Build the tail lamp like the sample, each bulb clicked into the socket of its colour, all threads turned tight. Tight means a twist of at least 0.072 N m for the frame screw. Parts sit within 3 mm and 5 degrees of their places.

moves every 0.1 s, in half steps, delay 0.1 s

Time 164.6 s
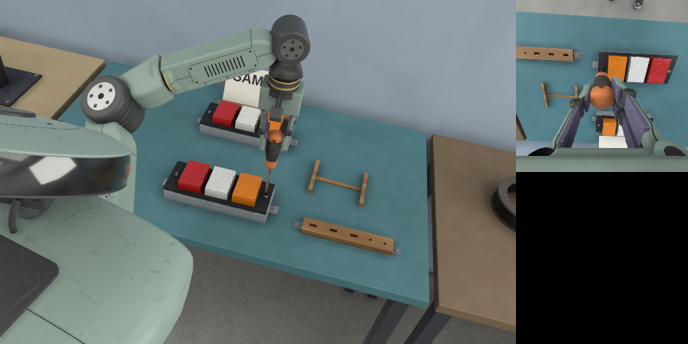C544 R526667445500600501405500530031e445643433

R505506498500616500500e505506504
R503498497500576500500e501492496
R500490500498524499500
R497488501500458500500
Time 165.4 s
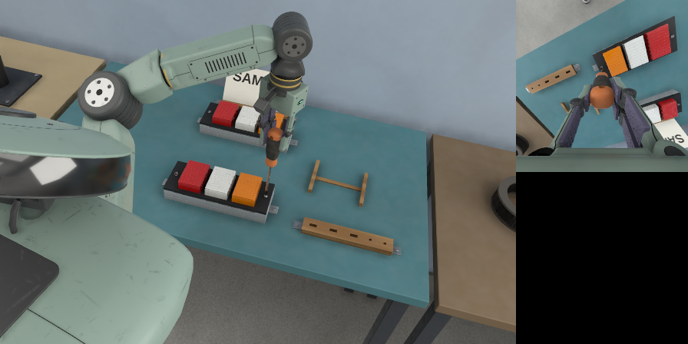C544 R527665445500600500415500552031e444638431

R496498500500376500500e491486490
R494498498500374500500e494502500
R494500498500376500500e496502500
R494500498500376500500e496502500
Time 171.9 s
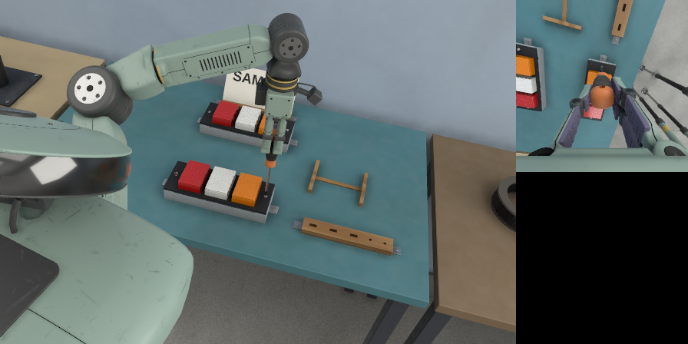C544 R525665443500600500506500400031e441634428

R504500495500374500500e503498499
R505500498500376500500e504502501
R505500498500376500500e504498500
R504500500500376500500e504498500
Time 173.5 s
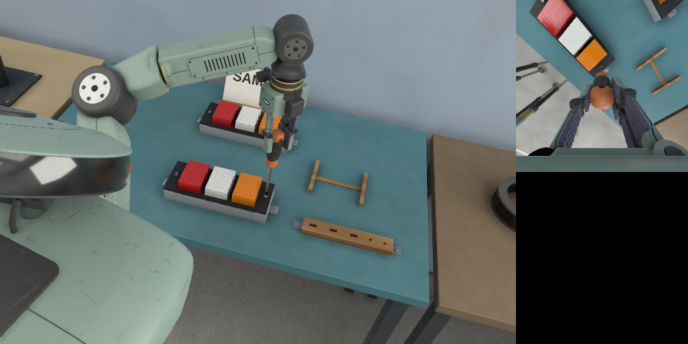C544 R527666443500600500583500556031e443634428

R498512499500508500500
R498508499500548500500
R496508499500594500500
R496508500500618500500
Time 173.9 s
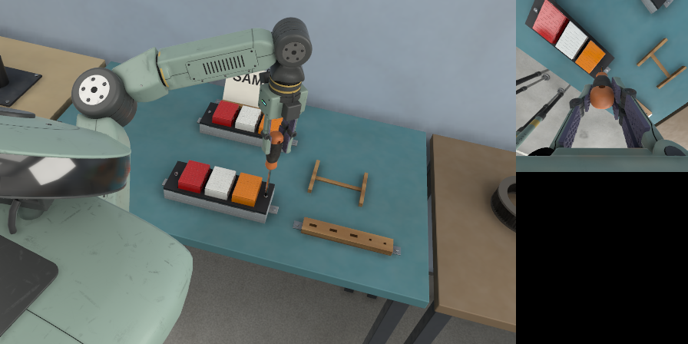C544 R527667442500600500593500536031e442636429

R494508500500624500500
R495508502500626500500e501528513
R495508502500626500500e498514506
R496508505500624500500e495506502
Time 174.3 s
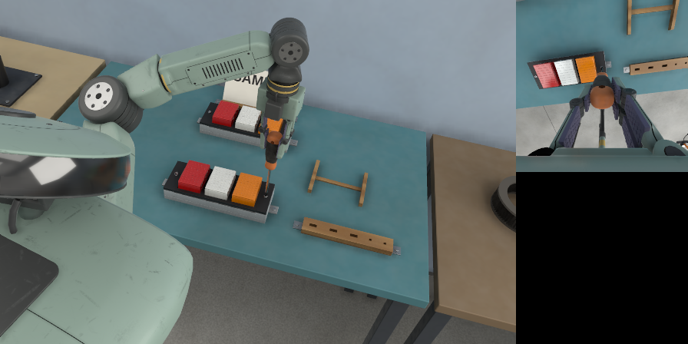C544 R526667442500600500588500453031e444643433

R496508505500626500500e494500500
R498508506499626502500e497504501
R498508506499626502500e496500499
R500508506499626502500e499504502
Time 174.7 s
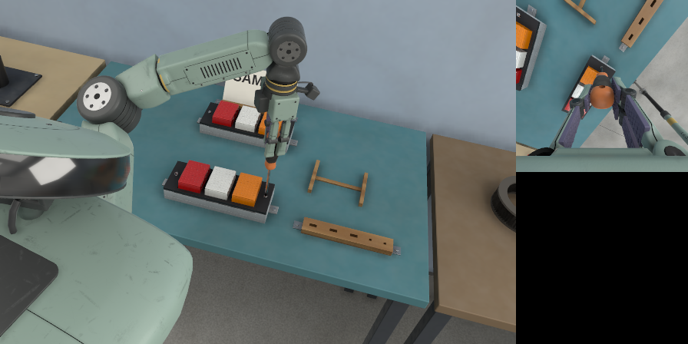C544 R525667443500600501521501402031e443643433

R500508506500628500500e497500501
R502508507500626500500e502510505
R502508507499626502500e502504501
R504508506499628502500e502502501
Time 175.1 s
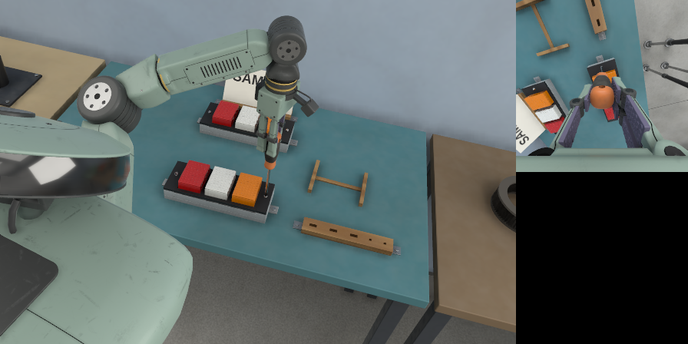C544 R525667444500600500438501422031e443643433

R505508504500626500500e502500501
R506508502500624500500e503506503
R506508502500626500500e506504502
R506508500499626502500e506504502
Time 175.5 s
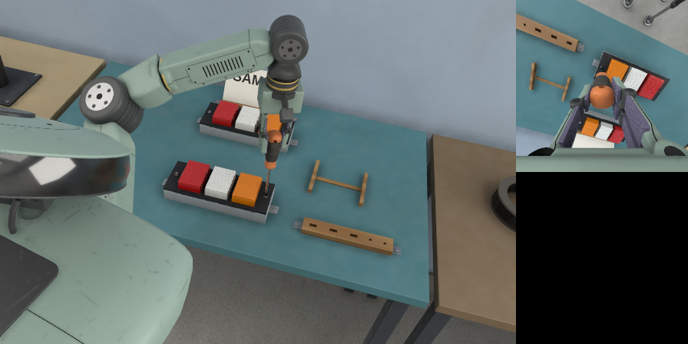C544 R526667445501600500400501498031e444643433

R506508500500626500500e506504502
R505508498500624500500e508516507
R505506498500618500500e503506503
R503500499500578500500e501492498
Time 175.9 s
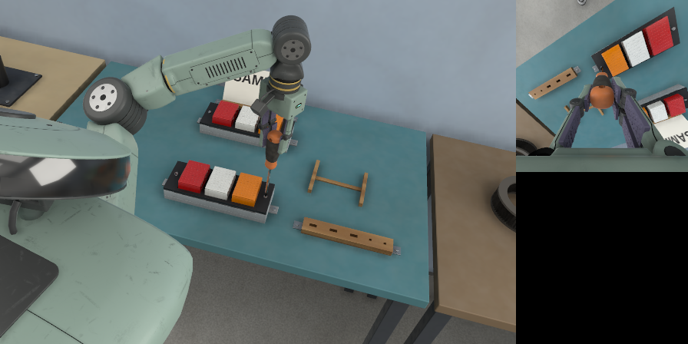C544 R527667445500600500434500575031e445644434

R500492500500524500500
R497490501500462500500
R497492503500414500500
R497496503500392500500
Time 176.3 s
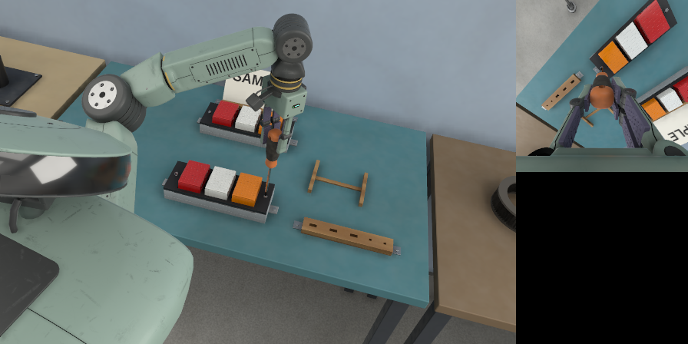C544 R527666445500600500437500578031e445642433

R495498502500384500500
R496498500500386500500
R496500500500386500500e491486490
R496500499500386500500e493494495
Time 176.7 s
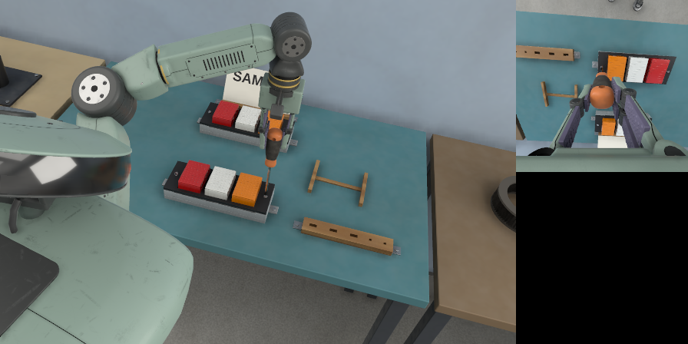C544 R526665445500600500400500509031e442635429

R494500498500384500500e494500498
R494498498500384500500e493494495
R495498496500384500500e496502500
R498500495500386500500e496498499
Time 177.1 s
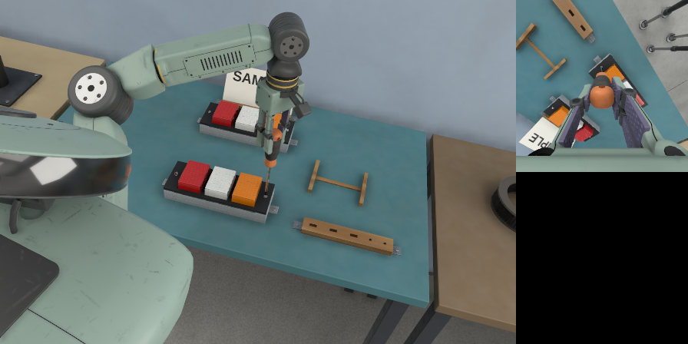C544 R525665445500600500425500434031e441634428

R500502496500384500500e498502499
R500500496500382500500e499502502
R500498496500386500500e500498500
R500500494500384500500e501502503
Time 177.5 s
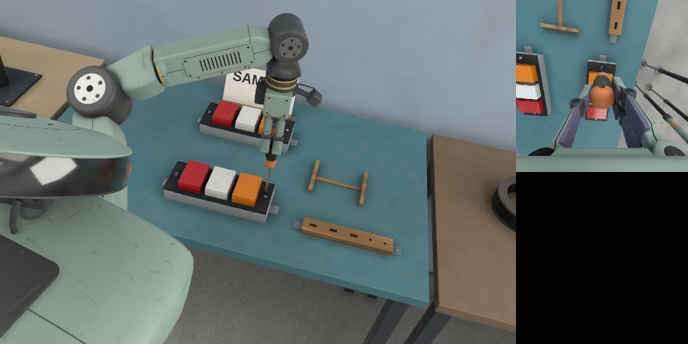C544 R525666444500600500497500400031e441634428

R502500494500394500500
R503500497500428500500
Re500496496
hold
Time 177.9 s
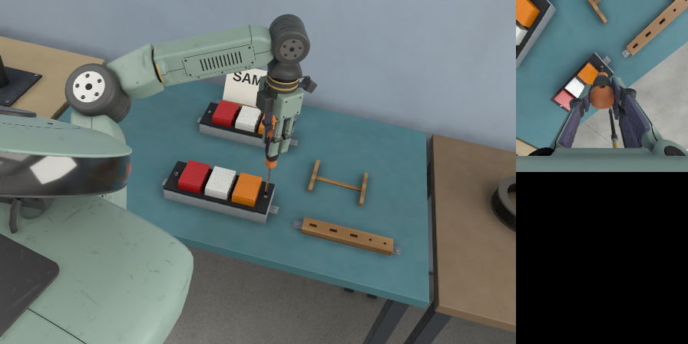C544 R525666443500600500555500416031e441632427

R499500502500500500500
hold
R498502499
R500506500
R500510500
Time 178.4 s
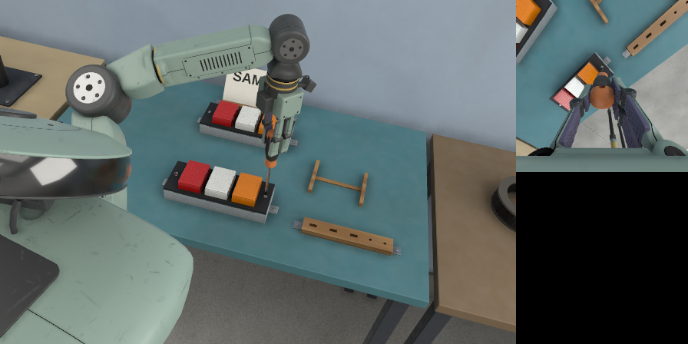C544 R525666443500600500555500417031e441633427

R500512500500508500500
R497510501500546500500
R499508504500590500500
R500508506499610502500
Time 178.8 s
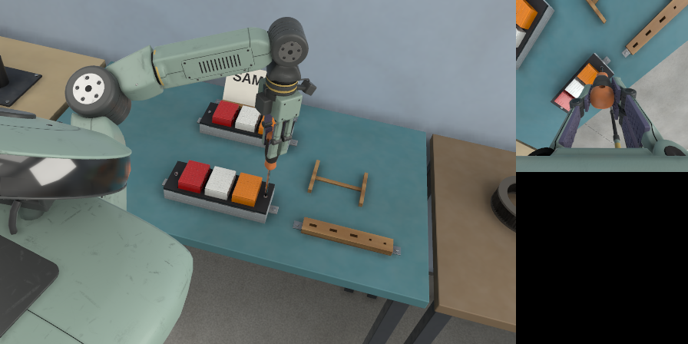C544 R525667443500600501545500411031e440635428

R500508506499606502500
R499508504500582500500
R499508504500560500500
R501508503499548502500
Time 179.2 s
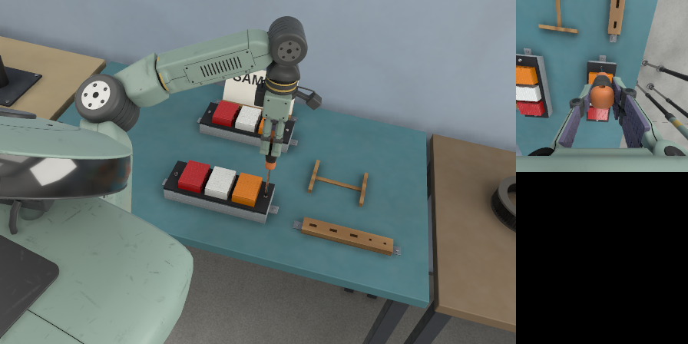C544 R525667444500600500478501402031e442642432

R501508503499546502500e501504503
R501508503499546502500e495490496
R499508504500544500500e496496499
R501508503499544502500e500512504
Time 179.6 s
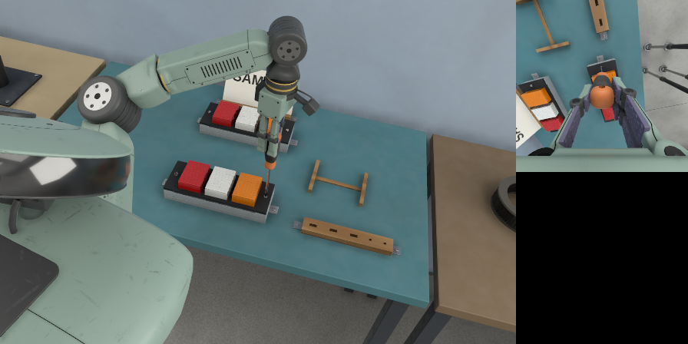C544 R525667444500600500449501414031e443642433

R501508503499546502500e506516507
R501508503499546502500e503508503
R501508503499546502500e495492496
R501508503499546502500e497492497
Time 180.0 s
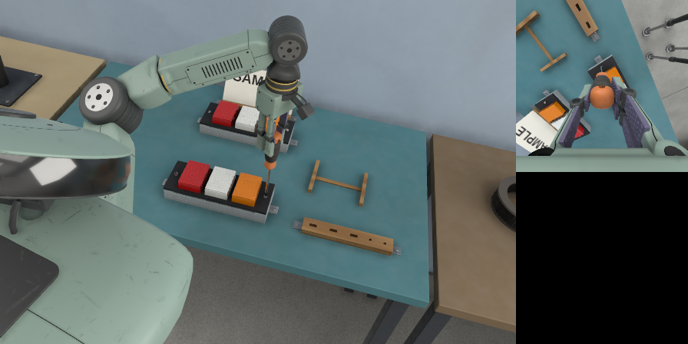C544 R525667444500600500426501433031e443644433

R501508503499544502500
R501508503499536502500
R499508502499526502500
R500508500500520500500
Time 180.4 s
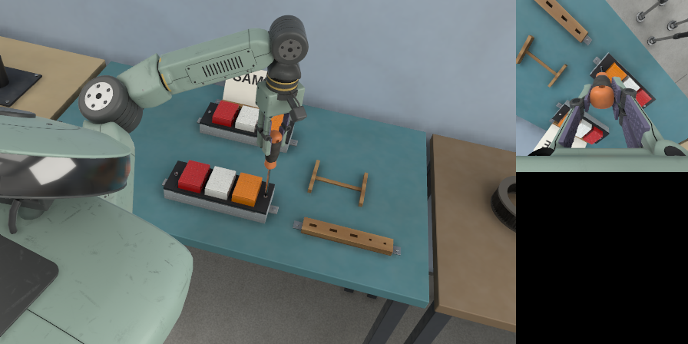C544 R525667445500600500410500456031e444643433

R500508500500518500500
R502508501499518502500
R502508501499518502500
R500508500499518502500e500500500
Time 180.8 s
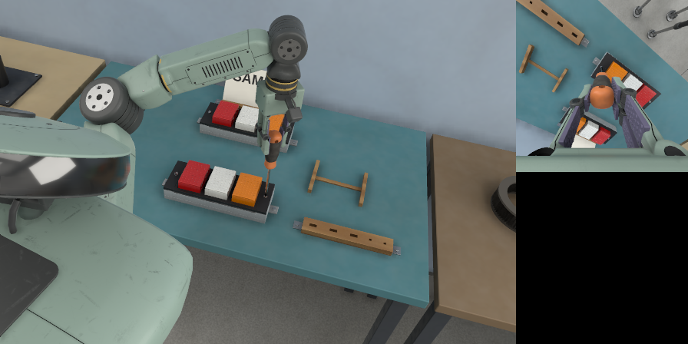C544 R525667445500600500406501466031e444644434

R500508500500518500500e495494496
R499508502499518502500e496490494
R501508503499520502500e498490495
R500508500499520502500
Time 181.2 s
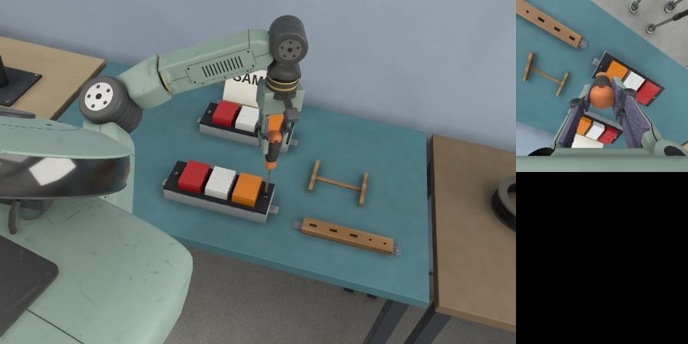C544 R526667445500600500403501475031e444643433

R500508500500518500500
R500508500500518500500
R501508503499518502500
R502508501499520502500
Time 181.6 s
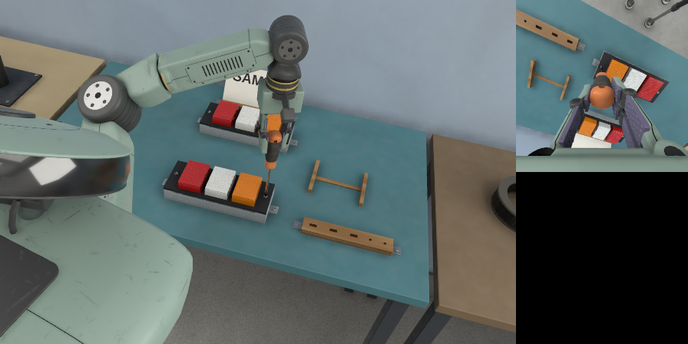C544 R526667445501600500401501485031e443642433

R500508500499520502500
R500508500500520500500
R500508500500520500500
R502508501499520502500
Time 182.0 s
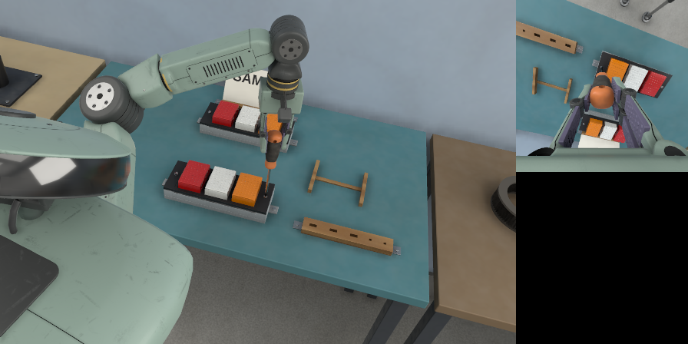C544 R526667445500600500400501495031e444643433

R502508501499520502500
R500508500499518502500
R500508500500518500500
R500508500500520500500e498498499
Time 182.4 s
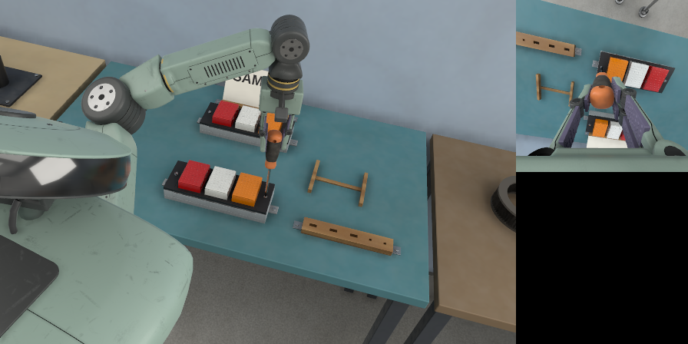C544 R526667445500600500400500505031e445644434

R500508500499520502500e497492497
R500508500499520502500e496490494
R500508500499520502500e500490496
R502508501499520502500
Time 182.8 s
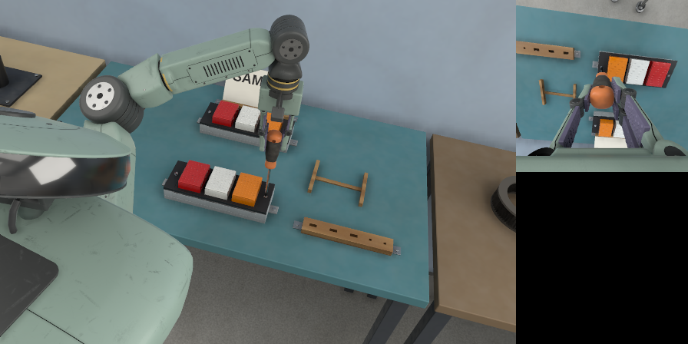C544 R526667445501600500401501515031e444642433

R500508500499520502500
R500508500500520500500
R500508500500522500500
R502508501499522502500
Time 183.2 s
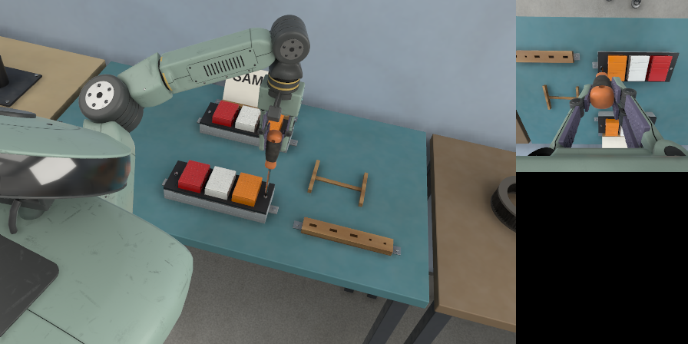C544 R526667445501600500403501525031e444642433

R502508501501520503500
R500508500502520501500
R500508500500520500500
R502500501500496500500
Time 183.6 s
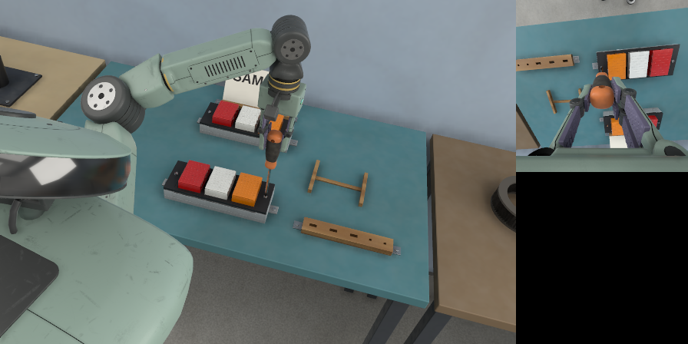C544 R526667445500600500406500535031e445643433

R502500501
hold
hold
hold
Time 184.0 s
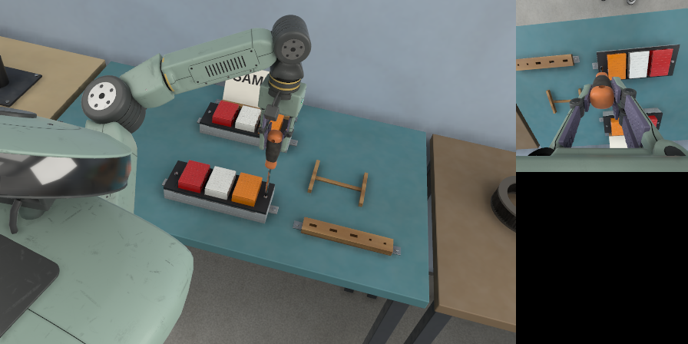C544 R526667445500600500406500533031e445643433

R500496500
R500492500
R500488500
R500484500500496500500
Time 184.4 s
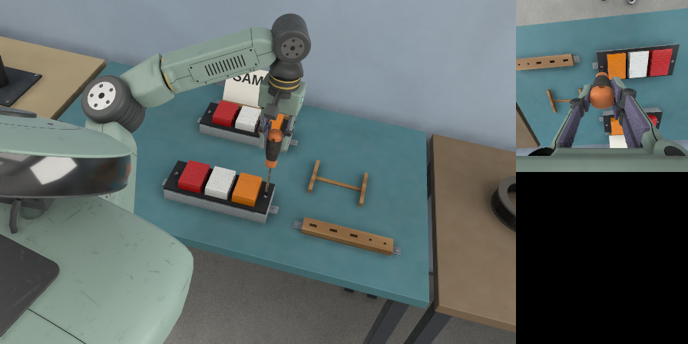C544 R526666445500600500406500533031e445642433

R498482499502474501500
R495480496503448499500
R487478495505420498500
R480478492506400496500
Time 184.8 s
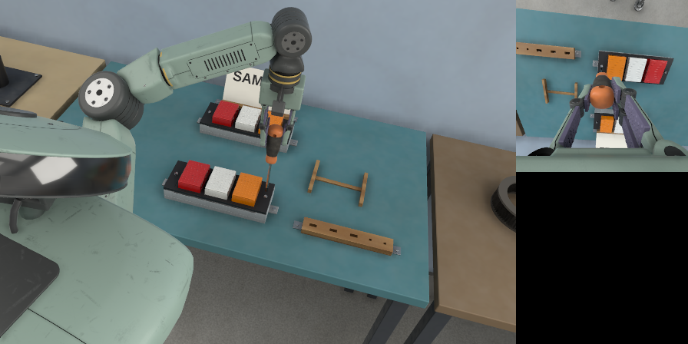C544 R526662445501600501400500509031e445639431

R474478494504392495500
R470482494502390494500e466474478
R460490497502390494500e460488482
R448496501503388493500e451502487
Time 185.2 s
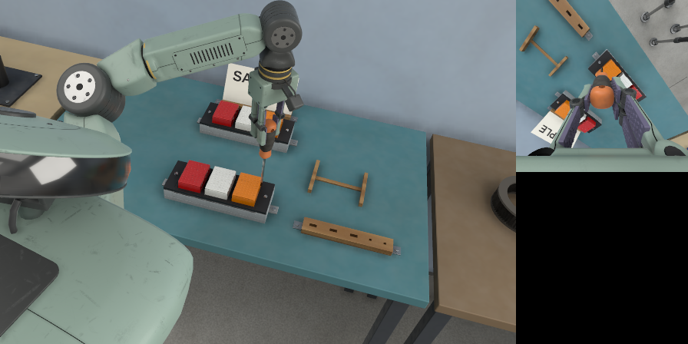C544 R520658443501600505422504438031e438631426

R441498502503390493500e445500482
R438500503501390492500e444504484
R438502505501390492500e442494473
R437502507501390492500e444504478
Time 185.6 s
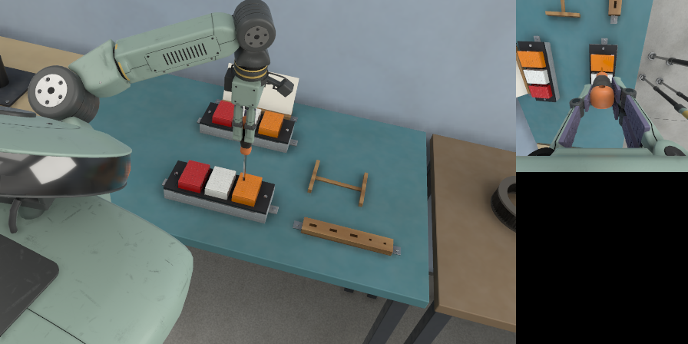C544 R508658444502600508488509401031e427631422

R434498508499388491500e445498470
R435500511497392490500e448504473
R435500513497388490500e450502469
R438500514499390491500e454500469
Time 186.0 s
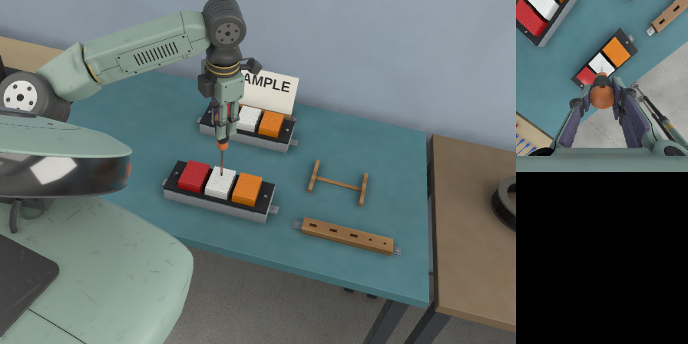C544 R495658446502600509562506421031e415631416

R439498517497390490500e459502473
R441498518497390492500e464510482
R441500519495388491500e468516487
R447500520496390494500e475518492
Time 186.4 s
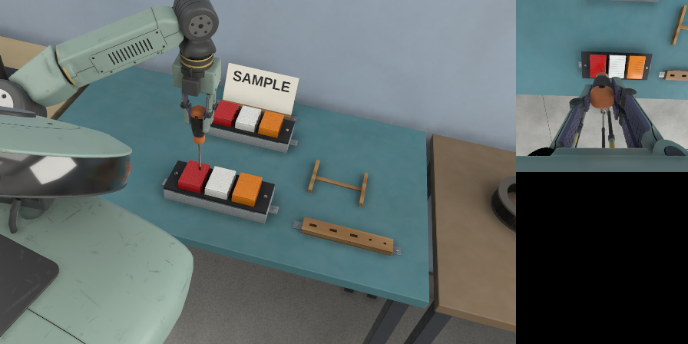C544 R483658449501600508599500488031e406633411

R455502521496390494500e481512493
R464504520496390494500e486506492
R469506518493390495500e490504494
R474508518493388495500e495502496
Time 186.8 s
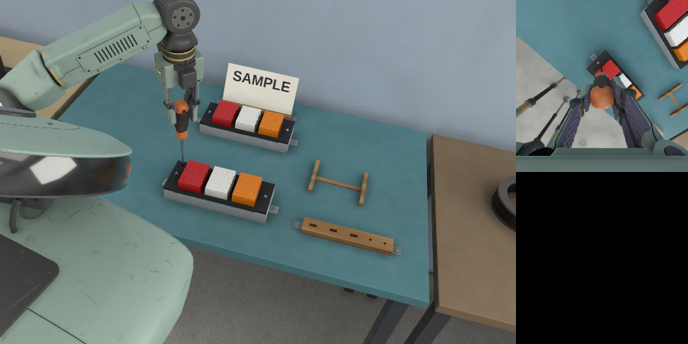C544 R474659454501600506579496561031e402635410

R484512517494390498500e500500500
R493514517494394498500e503500503
R499516513496408500500e506502507
R500516511496426500500e503500503
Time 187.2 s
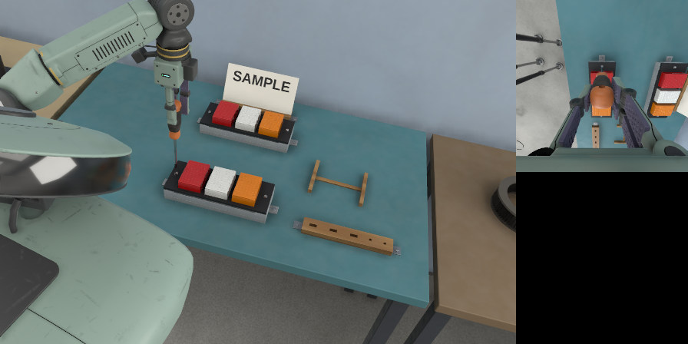C544 R471661457500600501515499599031e402636409

R500510506497456501500e502498501
R499502502500484500500
hold
hold
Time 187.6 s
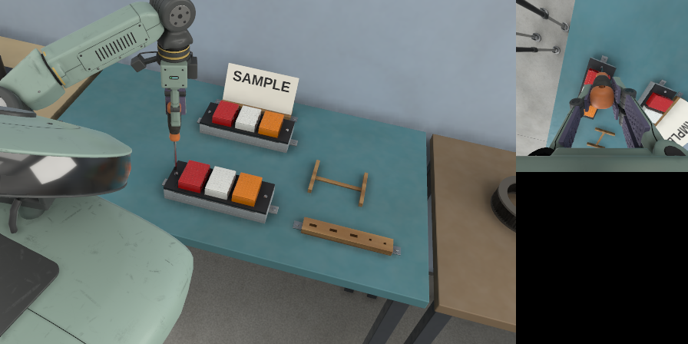C544 R471663458500600500488500599031e402635410

R502506501
R504512501
R504512501
R502508501
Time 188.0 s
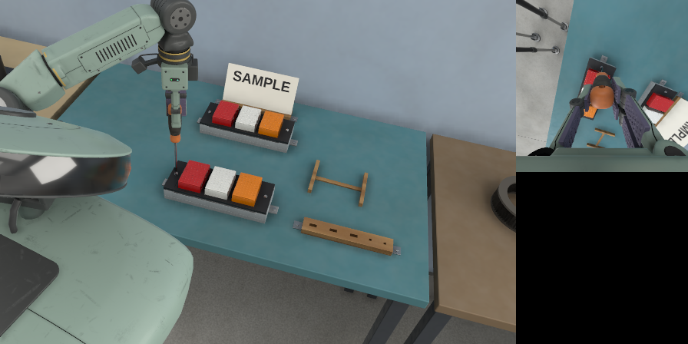C544 R471665458500600500488500599031e402636410

R500510500
R498512499500508500500
R499510497500546500500
R501508496500590500500
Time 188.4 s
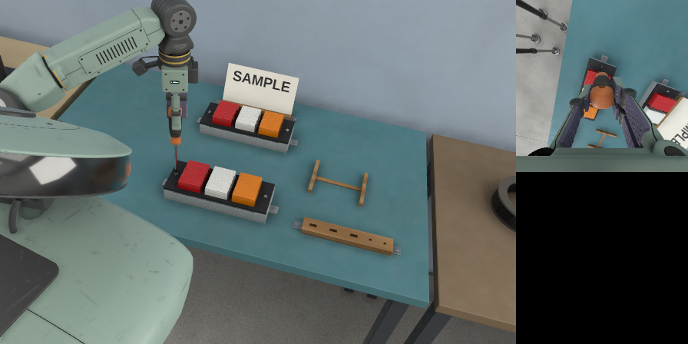C544 R471666458500600500493500600031e402637410

R500508496500614500500e497532518
R499508497498622499500e497526514
R497506497498622499500e495512502
R497506497500620500500e492500493
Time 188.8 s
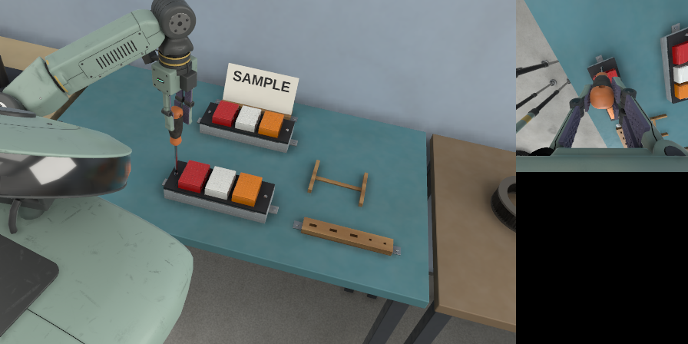C544 R471666457500600500566500575031e401642414

R494506498500622500500e493506497
R494506500498620499500e493504497
R496506500498622499500e495502496
R496506500500622500500e495502496
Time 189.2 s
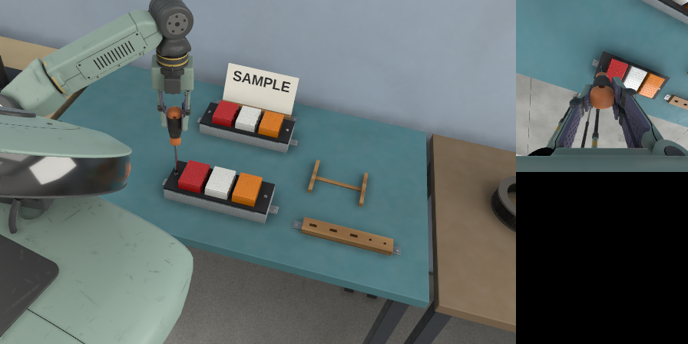C544 R470666457500600500600500500031e400642413

R496506500500622500500e495500496
R494506504500620500500e496506500
R496506505500622500500e497506501
R498506506500624500500e499500497
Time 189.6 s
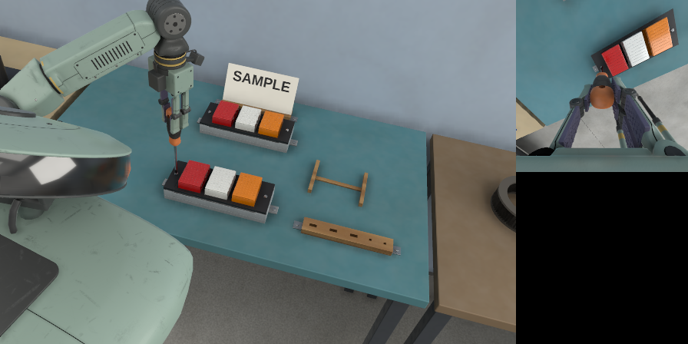C544 R469666457500600500567500426031e400642412

R498506506500624500500e499504502
R500506506500622500500e499504502
R500506506500618500500e500498500
R502506507500622500500e501502503
